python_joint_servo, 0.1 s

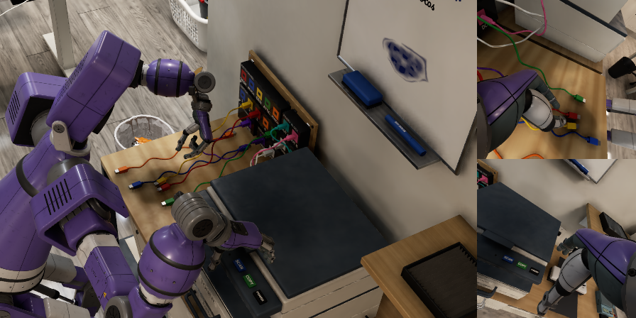R joints 64 87 29 99 -89 115 -172, 340 -481 459, 0 0 -100, 100 0 0, 96, tips 15 -12 123, 21 106 124, 4 106 125, -13 107 122. L joints 95 47 -71 74 114 -91 -11, 455 196 105, -77 -11 -62, -46 77 43, 8, tips 15 -31 125, 15 -63 125, 7 -43 74, -10 -40 67. Torso joints 364. Base. Camera -61 -1308 1675, 30 64 -71, 92 -38 4
right.servo_j([1.114, 1.519, 0.508, 1.725, -1.554, 2.008, -2.998])
right.gripper.move(0.096)
right.move_thumb(0.015, -0.012, 0.123)
right.move_index(0.021, 0.106, 0.124)
right.move_middle(0.004, 0.106, 0.125)
right.move_ring(-0.013, 0.107, 0.122)
left.servo_j([1.664, 0.818, -1.232, 1.287, 1.983, -1.587, -0.190])
left.gripper.move(0.008)
left.move_thumb(0.015, -0.031, 0.125)
left.move_index(0.015, -0.063, 0.125)
left.move_middle(0.007, -0.043, 0.074)
left.move_ring(-0.010, -0.040, 0.067)
torso.move(0.364)
base.move(0.000, 0.000, 0.000)

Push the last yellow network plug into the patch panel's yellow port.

right.servo_j([1.114, 1.521, 0.507, 1.725, -1.553, 2.007, -2.998])
left.servo_j([1.567, 0.886, -1.195, 1.340, 2.071, -1.505, -0.477])
left.move_thumb(0.015, -0.030, 0.125)
left.move_index(0.016, -0.063, 0.125)
left.move_middle(0.007, -0.043, 0.075)
